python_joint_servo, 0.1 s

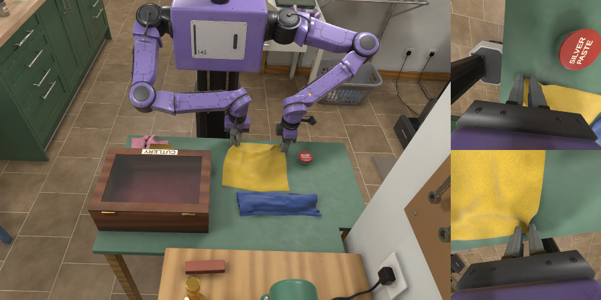R joints 56 8 88 104 -88 -112 -48, 302 80 14, 1 0 -100, 1 -100 0, 16. L joints 70 79 76 132 -93 -81 -8, 327 275 13, 0 -1 -100, 100 1 0, 15. Torso joints 834. Base. Camera 1200 9 931, -68 2 -73, -1 100 4
right.servo_j([0.983, 0.135, 1.540, 1.809, -1.531, -1.954, -0.839])
right.gripper.move(0.016)
left.servo_j([1.230, 1.384, 1.324, 2.311, -1.628, -1.409, -0.141])
left.gripper.move(0.015)
torso.move(0.834)
base.move(0.000, 0.000, 0.000)

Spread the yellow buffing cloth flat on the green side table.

right.servo_j([0.980, 0.127, 1.538, 1.797, -1.535, -1.950, -0.843])
right.gripper.move(0.012)
left.servo_j([1.231, 1.374, 1.324, 2.296, -1.626, -1.405, -0.146])
left.gripper.move(0.012)
